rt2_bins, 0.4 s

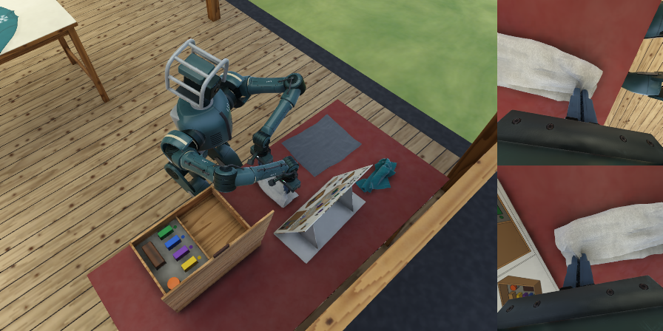R 492 -53 53, 0 1 -100, -94 34 1, 2. L 325 6 54, 0 0 -100, -94 34 0, 2. Base. Camera 803 -847 1485, -31 48 -82, 86 50 -3

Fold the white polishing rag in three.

0 129 129 127 128 128 128 253 128 129 127 128 128 128 254 128 128 128
